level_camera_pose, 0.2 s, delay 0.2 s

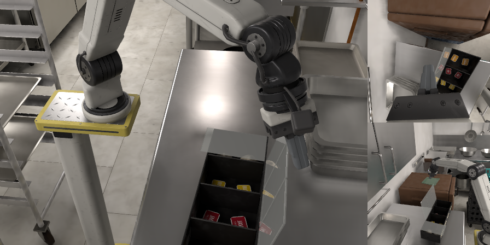R 172 400 397, 31 88 -36, -95 25 -20, 0. Camera 1640, -1 63 77, 100 1 0
R543600349531588464405525480000

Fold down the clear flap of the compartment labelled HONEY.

R549605351528592472405523479000
